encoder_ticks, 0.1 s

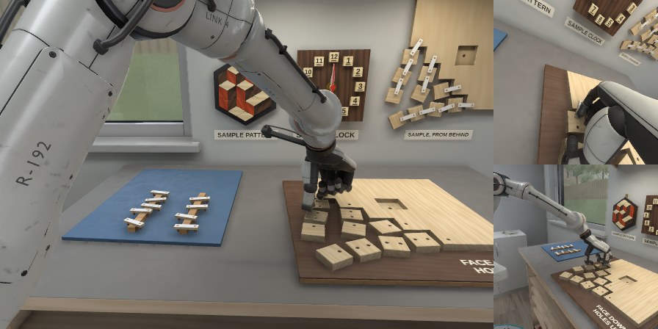R joints 57 30 90 4 29 -21, 485 -570 33, 1 4 -100, 63 -78 -2, 27, tips 23 32 154, 24 99 153, 9 61 105, -14 57 94, -30 56 85. Torso joints 525. Base. Camera -145 -185 389, 90 -28 -32, -30 -95 -1
2693,2387,3070,2091,2383,1806,27,23,32,154,24,99,153,9,61,105,-14,57,94,-30,56,85,525,0,0,2048

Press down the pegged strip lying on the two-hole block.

2692,2393,3067,2079,2394,1810,28,23,33,154,23,102,158,9,61,105,-14,57,94,-30,56,84,524,0,0,2048
